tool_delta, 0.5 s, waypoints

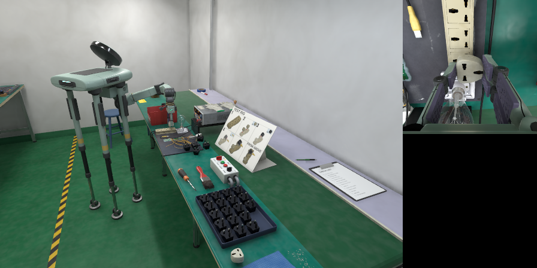R -241 708 1791, -1 100 3, -30 -3 95, 40. Base. Camera 781, 0 41 91, 100 0 0

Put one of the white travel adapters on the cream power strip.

R500499507500499501491
